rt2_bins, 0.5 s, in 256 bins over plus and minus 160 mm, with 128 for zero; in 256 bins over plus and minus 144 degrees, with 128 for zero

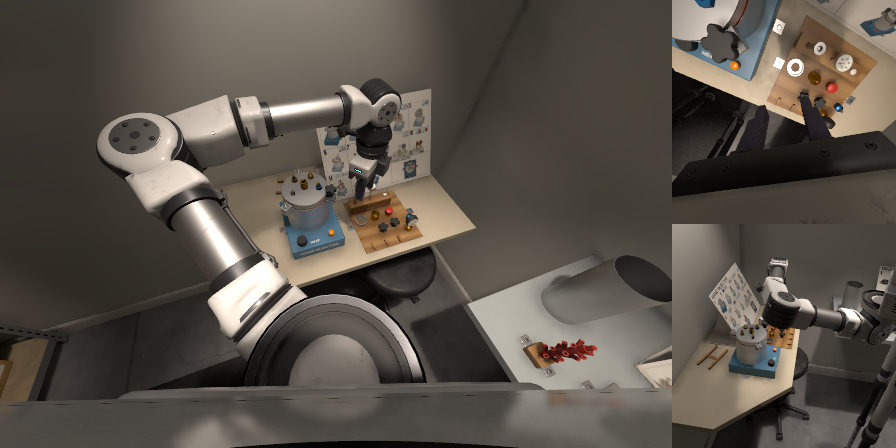R 655 -85 188, -1 0 -100, 84 -54 -1, 42. Base. Head -1 55. Camera 242 -1 620, 57 -1 -82, -2 -100 0

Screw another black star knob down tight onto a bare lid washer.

0 123 79 63 128 128 175 158 128 128 128 128 128
